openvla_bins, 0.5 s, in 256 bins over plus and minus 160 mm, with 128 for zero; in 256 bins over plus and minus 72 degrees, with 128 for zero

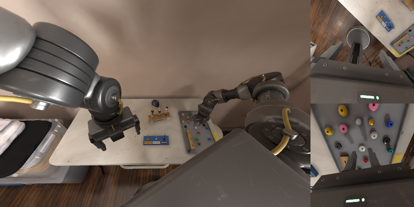R 332 170 835, 0 68 73, 98 -13 13, 34. L -117 121 365, 0 68 73, 88 -35 32, 110. Base. Camera 779, 0 -68 -73

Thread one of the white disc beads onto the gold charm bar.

128 146 146 128 128 128 79 128 128 128 128 128 128 255 128 128 128
